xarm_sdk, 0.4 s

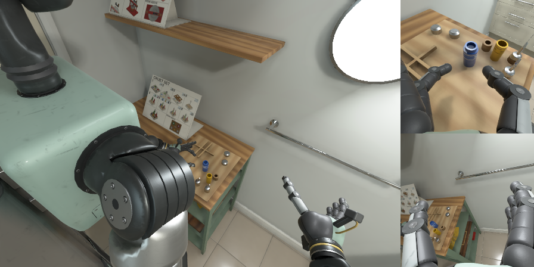R 409 -464 392, 91 35 -21, 30 -92 -25, 126, tips 0 -75 145, 23 74 147, 0 74 147, -23 74 147. L 473 27 81, 54 -71 -45, -80 -60 -1, 50, tips 0 34 145, 23 -101 131, 0 -33 146, -23 -103 129. Base. Camera 4 -382 851, 58 45 -68, 64 -76 4
right.set_servo_cartesian([409.3, -463.5, 392.1, -129.7, -70.8, -30.9])
right.set_gripper_position(850)
right.move_thumb(0.0, -75.3, 145.1)
right.move_index(23.0, 73.7, 146.7)
right.move_middle(0.0, 73.7, 146.7)
right.move_ring(-23.0, 73.7, 146.7)
left.set_servo_cartesian([473.0, 27.1, 81.0, -178.1, -63.1, -54.9])
left.set_gripper_position(334)
left.move_thumb(0.0, 34.3, 144.7)
left.move_index(23.0, -100.9, 130.8)
left.move_middle(0.0, -33.0, 146.1)
left.move_ring(-23.0, -102.6, 129.2)
base.move(0.0, 0.0, 0.0)

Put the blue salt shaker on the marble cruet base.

right.set_servo_cartesian([408.5, -464.1, 392.1, -129.6, -70.8, -31.0])
right.move_index(23.0, 73.6, 146.8)
right.move_middle(0.0, 73.6, 146.8)
right.move_ring(-23.0, 73.6, 146.8)
left.set_servo_cartesian([475.6, 7.4, 77.4, -178.5, -63.0, -55.5])
left.set_gripper_position(332)
left.move_thumb(0.0, 34.5, 144.7)
left.move_index(23.0, -102.7, 128.9)
left.move_ring(-23.0, -102.4, 129.4)
base.move(0.1, 0.1, 0.0)
